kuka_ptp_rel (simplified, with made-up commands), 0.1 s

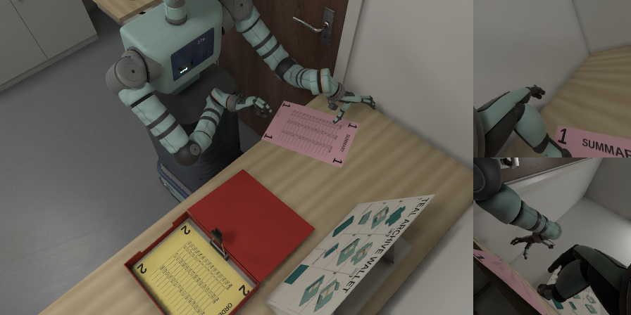R joints 59 11 -100 111 -12 -130 139, 366 103 45, 85 27 -46, 44 12 89, 15, tips 13 20 104, 13 58 105, 6 36 62. L joints 47 19 -8 99 31 -131 122, 616 272 72, 31 -2 -95, -45 -88 -13, 81, tips 12 31 89, 18 -110 89, 4 -111 91. Torso joints 182. Base. Camera 953 -542 1048, -44 36 -83, 70 71 -7

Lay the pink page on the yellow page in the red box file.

R: PTP_REL {A1 -0.79, A2 -1.17, A3 -1.25, A4 -2.73, A5 -0.68, A6 -0.16, A7 1.52}
R: GRIP(14.9)
